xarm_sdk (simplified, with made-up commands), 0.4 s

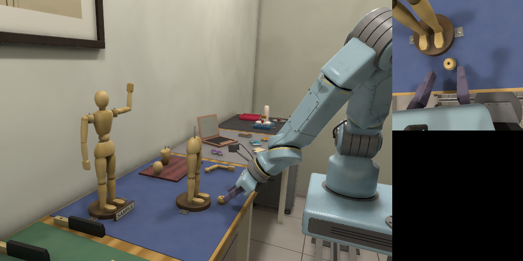R 379 267 859, 69 5 -72, 8 -100 0, 43. Base. Camera 159 1008 1223, 40 -88 -24, -91 -42 2
arm.set_servo_cartesian([378.7, 266.6, 858.7, 179.7, -43.8, 4.6])
arm.set_gripper_position(513)
base.move(0.0, 0.0, 0.0)

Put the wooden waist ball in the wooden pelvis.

arm.set_servo_cartesian([399.2, 271.8, 837.3, 179.7, -43.8, 4.6])
base.move(0.0, 0.2, 0.0)
